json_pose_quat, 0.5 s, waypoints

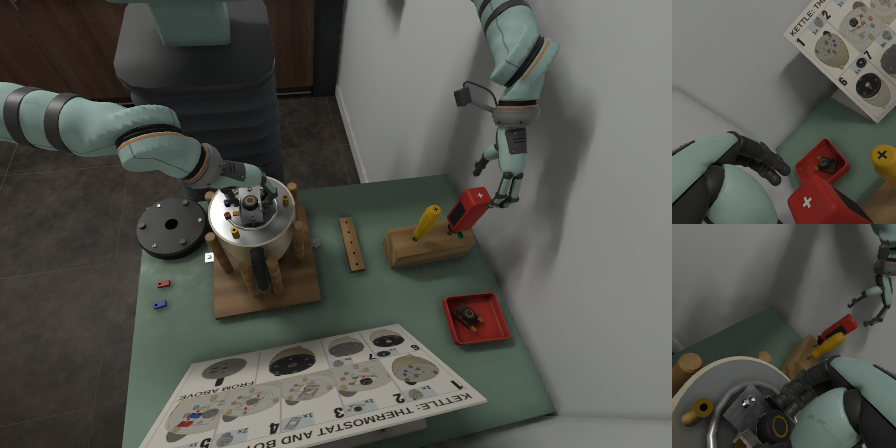R 403 80 207, 0 -1 -100, -3 100 -1, 33, tips 13 16 105, 18 62 105, 4 62 105. L 461 501 248, 0 0 -100, -100 -3 0, 58, tips 13 -4 105, 18 -74 106, 4 -74 106. Base. Camera 740 130 693, -47 17 -87, 19 98 8
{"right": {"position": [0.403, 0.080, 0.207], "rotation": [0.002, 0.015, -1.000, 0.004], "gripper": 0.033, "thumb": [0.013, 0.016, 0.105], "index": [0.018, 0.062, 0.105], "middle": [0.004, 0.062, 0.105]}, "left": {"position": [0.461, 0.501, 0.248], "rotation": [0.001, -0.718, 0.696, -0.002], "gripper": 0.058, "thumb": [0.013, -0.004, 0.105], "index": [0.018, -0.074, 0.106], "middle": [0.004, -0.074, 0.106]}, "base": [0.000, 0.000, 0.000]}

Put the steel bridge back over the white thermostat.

{"right": {"gripper": 0.044, "thumb": [0.013, 0.010, 0.105], "index": [0.018, 0.068, 0.105], "middle": [0.004, 0.068, 0.105]}}
